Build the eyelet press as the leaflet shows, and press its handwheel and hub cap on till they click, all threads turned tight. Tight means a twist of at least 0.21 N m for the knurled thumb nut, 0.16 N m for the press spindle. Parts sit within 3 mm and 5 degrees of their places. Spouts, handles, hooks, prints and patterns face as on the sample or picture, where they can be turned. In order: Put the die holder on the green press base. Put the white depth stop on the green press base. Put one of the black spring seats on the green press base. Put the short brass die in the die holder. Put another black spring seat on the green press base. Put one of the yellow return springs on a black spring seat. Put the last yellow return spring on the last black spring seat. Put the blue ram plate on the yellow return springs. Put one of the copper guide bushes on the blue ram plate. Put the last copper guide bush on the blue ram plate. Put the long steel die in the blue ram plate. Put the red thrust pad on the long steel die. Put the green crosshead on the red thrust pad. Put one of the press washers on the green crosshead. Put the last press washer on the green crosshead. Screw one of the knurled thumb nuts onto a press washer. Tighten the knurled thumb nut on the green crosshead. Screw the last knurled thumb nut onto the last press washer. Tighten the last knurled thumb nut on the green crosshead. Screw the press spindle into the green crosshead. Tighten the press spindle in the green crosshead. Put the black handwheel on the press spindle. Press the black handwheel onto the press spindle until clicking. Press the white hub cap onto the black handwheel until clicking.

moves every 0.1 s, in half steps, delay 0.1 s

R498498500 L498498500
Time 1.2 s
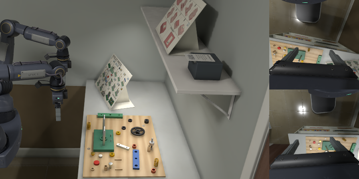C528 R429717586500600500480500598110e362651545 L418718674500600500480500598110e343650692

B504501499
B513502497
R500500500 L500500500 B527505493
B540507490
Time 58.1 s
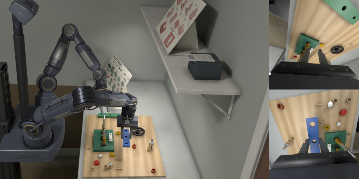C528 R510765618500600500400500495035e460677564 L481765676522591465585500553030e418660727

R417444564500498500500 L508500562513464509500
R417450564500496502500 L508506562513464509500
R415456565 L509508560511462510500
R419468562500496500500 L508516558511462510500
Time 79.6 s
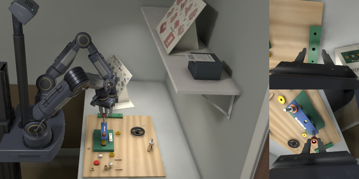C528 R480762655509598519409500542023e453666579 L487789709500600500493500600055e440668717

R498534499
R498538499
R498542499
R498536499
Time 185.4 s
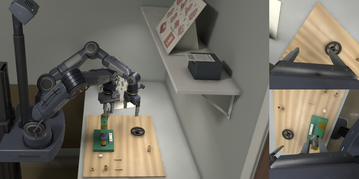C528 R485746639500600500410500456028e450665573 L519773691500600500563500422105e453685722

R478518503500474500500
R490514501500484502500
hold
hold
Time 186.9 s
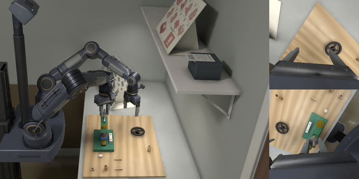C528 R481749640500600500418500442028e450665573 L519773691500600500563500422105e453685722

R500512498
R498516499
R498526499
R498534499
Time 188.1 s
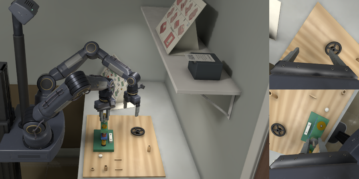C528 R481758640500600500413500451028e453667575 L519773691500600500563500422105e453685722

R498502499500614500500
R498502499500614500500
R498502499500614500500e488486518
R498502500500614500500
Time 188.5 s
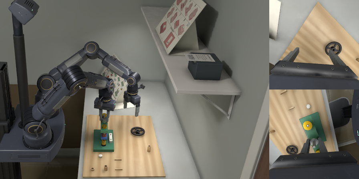C528 R481758640500600500404500527028e449663579 L519773691500600500563500422105e453686722

R498502500500616500500
R498502500500614500500
R498502500500616500500
R498502499500614500500
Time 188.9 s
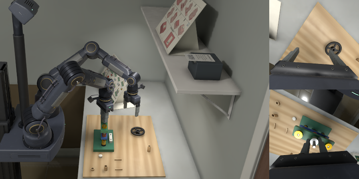C528 R481758640500600500460500592028e445659584 L519773691500600500563500422105e453685722

R498502499500616500500
R500502498500614500500
R500502498500614500500
R500502498500616500500
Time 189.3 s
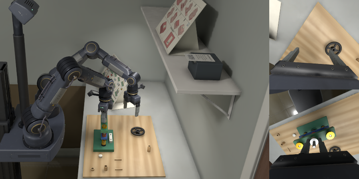C528 R481758640500600500528500596028e442657588 L519773691500600500563500422105e453685722

R500502498500614500500e487494522
R500502498500614500500
R498502499500614500510
R498502499500614500507
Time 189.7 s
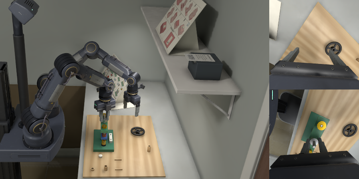C528 R481758640500600500589500546028e438655592 L519773691500600500563500422105e453685722

R498502499500606500500
R498502499500570500500
R498498500500528500500
hold
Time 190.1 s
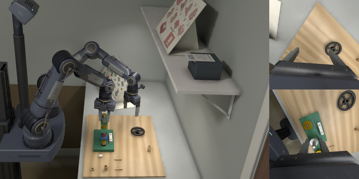C528 R481759640500600500598500479035e435654597 L519773691500600500563500422105e453685722

hold
R498500499500500500500
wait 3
R500498498500454500500
R500498498500410500500
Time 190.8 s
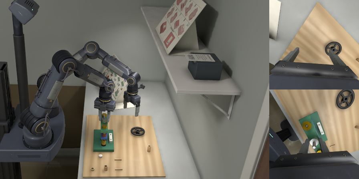C528 R481759640500600500597500477035e435654597 L519773691500600500563500422105e453685722

R500498498500386500500
R498498499500386500500e523510469
R498498499502384500500
R498500499502386500500
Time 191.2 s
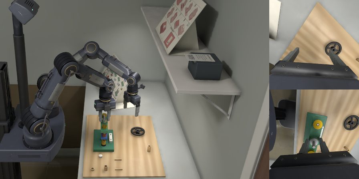C528 R481759640500600499589501546035e438655593 L519773691500600500563500422105e453685722

R498500499500388500500
R498500499500386500500
R500498498500384500500
R498498499500384500500
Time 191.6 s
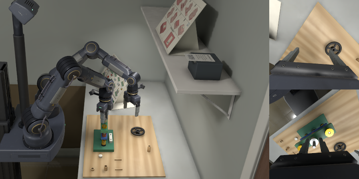C528 R481759640500600500518500598035e443658586 L519773691500600500563500422105e453685722

R498498500500388500500
R498500500500388500500
R500500498500386500500
R498500499500386500500e525520475
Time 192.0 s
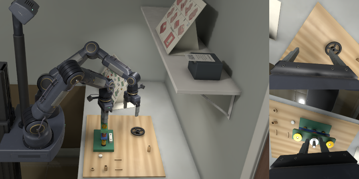C528 R481759640500600500450500586035e446660583 L519773691500600500563500422105e453685722

R498500499500386500500
R498500500500384500500
R498498500500386500500
R498498500500384500500
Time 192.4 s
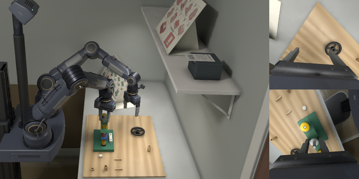C528 R481759640500600500403500524035e450663578 L519773691500600500563500422105e453685722

R498498499502386500500
R498500499502384500500
R498500499500386500500e526528479
R498500500500386498500
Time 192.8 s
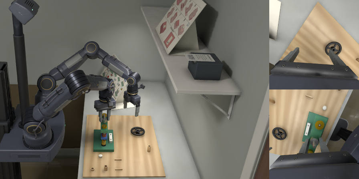C528 R481759640500600500416500445035e454667574 L519773691500600500563500422105e453685722

R498498500500384498500
R498498499500384500500
R498498499500386500500
R498500499500386500465e526534481
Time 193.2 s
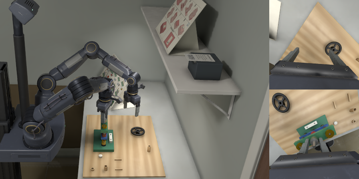C528 R481759640500600500482500402035e458672570 L519773691500600500563500422105e453685722

R498500499500384500500
R500500498500394500500
R498498500500430500500
hold
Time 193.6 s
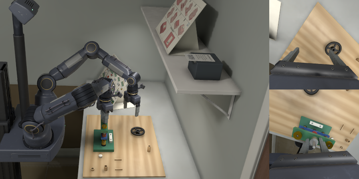C528 R481759640500600500557500418029e463679567 L519773691500600500563500422105e453685722

hold
R498498499500500500500
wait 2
R498498499500546500500
R498498499500590500500
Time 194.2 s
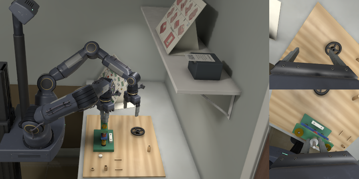C528 R481759640500600500567500426028e463680567 L519773691500600500563500422105e453685722

R498498500500614500500
R498498500500616500500e483476515
R498498500500616500500
R498498500500616500500
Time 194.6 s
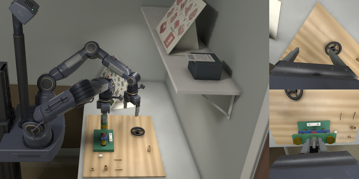C528 R481759640500600500504500400028e460674569 L519773691500600500563500422105e453685722

R498498500500616500500
R498498500500616500500
R498498499500616500500
R498500499500614500500
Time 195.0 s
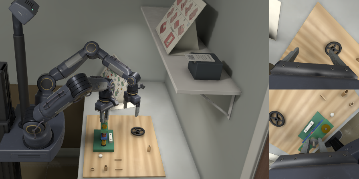C528 R481759640500600500429500429028e455668573 L519773691500600500563500422105e453685722

R498500499500614500500e484484518
R498500500500616500500
R498498500500614500500
R498498500500614500500
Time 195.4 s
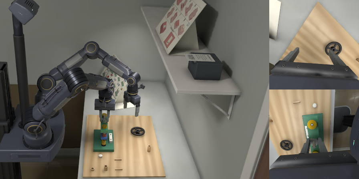C528 R481759640500600500401500513028e450663578 L519773691500600500563500422105e453685722

R498498500500614500500
R498498499500616500500
R498498499500616500500
R498498499500616500500
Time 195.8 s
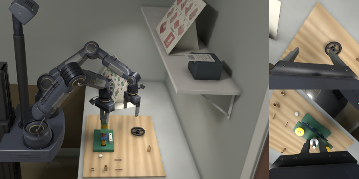C528 R481759640500600500433500574028e447660582 L519773691500600500563500422105e453685722

R498498499500614500500e488490519
R498498499500612500500
R498498499500616500500
R498498499500616500500
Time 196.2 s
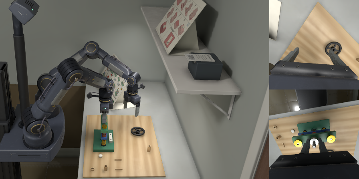C528 R481759640500600500508500600028e443658586 L519773691500600500563500422105e453685722

R498498499500614500500
R498498499500614500500
R498498499500616500500
R498498499500614500510
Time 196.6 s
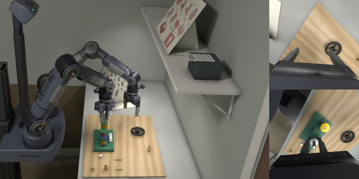C528 R481759640500600500578500562028e439655591 L519773691500600500563500422105e453685722

R498498499500614500507
R498498499500608500500e487496522
R498498499500572500500
hold
